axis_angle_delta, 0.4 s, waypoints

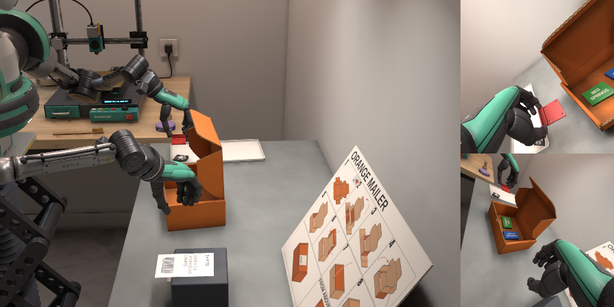R 464 -272 1001, 9 11 -99, 68 72 14, 30, tips 15 24 124, 21 69 126, 5 69 126, -13 70 121, -28 72 109. L 468 154 996, 3 2 -100, -100 -4 -4, 32, tips 15 -21 124, 22 -71 126, 4 -65 124, -13 -63 122, -28 -65 109. Base. Camera 511 -1272 1571, 7 91 -41, 100 -8 -1

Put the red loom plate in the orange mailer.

right position: 0.0 0.0 0.0; gripper: 3.0; thumb: 0.0 0.0 0.0; index: 0.0 0.0 -0.1; middle: 0.0 0.0 0.0; little: -0.1 0.0 0.0
left position: -4.5 -9.4 -0.6; rotation: -0.11 0.98 -0.18 0.6; gripper: 1.7; thumb: 0.1 -1.1 -0.2; index: -0.1 1.1 -0.2; middle: 0.0 0.0 0.0; ring: 0.0 -0.1 0.0; little: 0.0 0.0 0.0
base: 0.0 0.0 0.0
